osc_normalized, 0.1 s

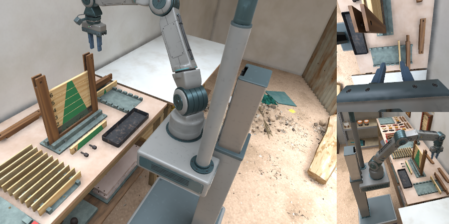R 614 -99 343, 0 0 -100, 100 -2 0, 36. Base. Camera -167 770 827, 30 -74 -60, -89 -45 10

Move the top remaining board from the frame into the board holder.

[-0.032, 0.086, 0.106, 0.000, 0.000, 0.000, 0.34, 0.000, 0.000, 0.000]
